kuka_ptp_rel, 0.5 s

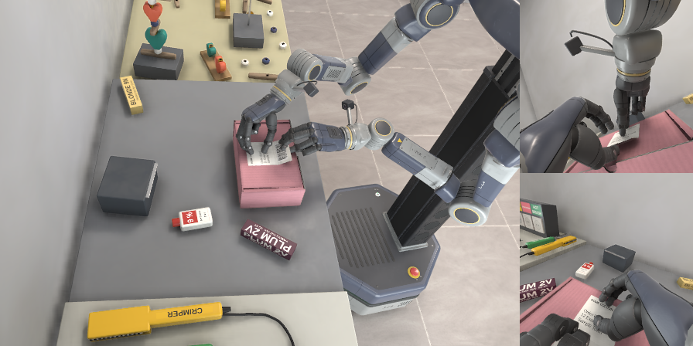R joints 13 30 -35 95 23 -64 33, 570 -7 92, 13 51 -85, 98 4 17, 23, tips 17 27 124, 24 64 125, 6 65 126, -10 40 66, -21 39 59. L joints 13 -4 -57 104 -83 -45 83, 494 8 104, 81 -7 -58, -58 -13 -80, 25, tips 16 -23 125, 24 -63 125, 7 -63 126, -10 -40 65, -22 -39 59. Torso joints 529. Base. Camera 788 624 888, -21 -56 -80, -97 22 10

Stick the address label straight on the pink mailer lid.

R: PTP_REL {A1 -0.03, A2 0.07, A3 0.01, A4 -0.17, A5 0.05, A6 0.06, A7 -0.02}
R: GRIP(22.4)
R: SET_thumb({thumb_x -3.1, thumb_y 3.9, thumb_z -1.5})
R: SET_middle({middle_x 0.1, middle_y -2.1, middle_z -1.4})
L: PTP_REL {A1 -0.80, A2 -12.96, A3 8.75, A4 10.12, A5 -1.77, A6 11.36, A7 -6.29}
L: GRIP(21.0)
L: SET_thumb({thumb_x -0.9, thumb_y -5.0, thumb_z -0.1})
